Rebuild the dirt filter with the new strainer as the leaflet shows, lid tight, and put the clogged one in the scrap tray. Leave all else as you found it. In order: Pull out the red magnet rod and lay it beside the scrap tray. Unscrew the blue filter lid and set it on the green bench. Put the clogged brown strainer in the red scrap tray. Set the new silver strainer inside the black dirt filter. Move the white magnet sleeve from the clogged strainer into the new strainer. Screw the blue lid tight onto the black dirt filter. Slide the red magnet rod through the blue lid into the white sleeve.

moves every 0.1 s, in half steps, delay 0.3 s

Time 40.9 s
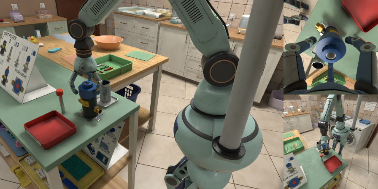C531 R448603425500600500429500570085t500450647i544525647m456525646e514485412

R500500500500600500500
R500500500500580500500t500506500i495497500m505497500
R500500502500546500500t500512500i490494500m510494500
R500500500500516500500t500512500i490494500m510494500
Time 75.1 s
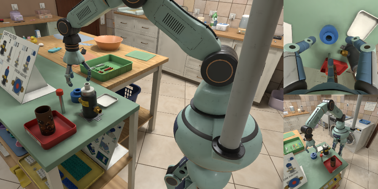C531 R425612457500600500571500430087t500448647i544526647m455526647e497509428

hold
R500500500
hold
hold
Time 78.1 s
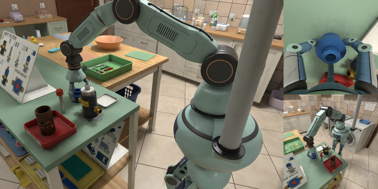C531 R425631457500600500572500431071t500457646i537522646m462523646e492519430

R522402497500490500500
R534398494500488500500
R545400489500486500500
R554404479500484498500
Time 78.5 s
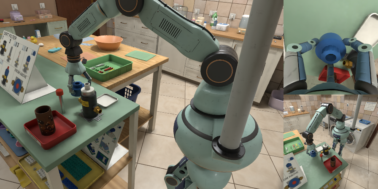C531 R426617457500600500574500433071t500457646i537522646m462523646e498508428

R561414469500484498500
R563424454500484500500
R557440435500486498500
R547454420500486498500
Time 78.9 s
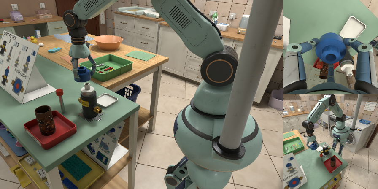C531 R437595454500600500581501441071t500457646i537522646m462523646e511491423

R527478408498488498500
R509500410498490498500m537476483
R498520430500494498500
R495534454500496500500
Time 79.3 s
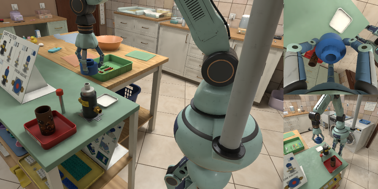C531 R448583439499600501587501450071t500457646i537522646m462523646e522479414

R495550476
R497556494
R498546500
R500532502
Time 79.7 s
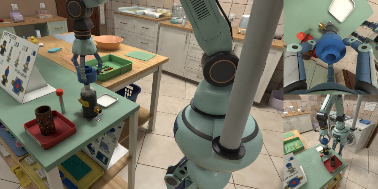C531 R447588425500600501589501454071t500457646i537522646m462522646e520481411

R502516500
R502506500
R500500500
hold
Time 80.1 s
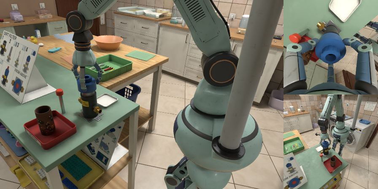C531 R447597425500600500589500454071t500457646i537522646m462522646e517483411

hold
R500502500
R500504500
R500506500
R500508500
R500508500
